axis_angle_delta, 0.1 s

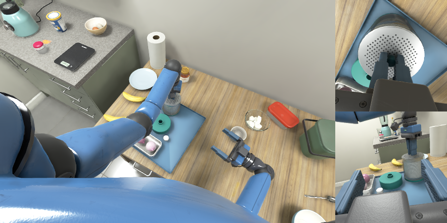R 401 -144 213, 39 91 13, 92 -39 1, 94. L 617 135 150, 0 1 -100, 7 -100 -1, 14. Base. Camera 93 17 917, 48 13 -87, 26 -97 0

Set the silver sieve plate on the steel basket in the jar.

right position: 0.0 0.0 0.0
left position: -0.1 0.0 -0.2; gripper: 2.9
base: 0.0 0.0 0.0
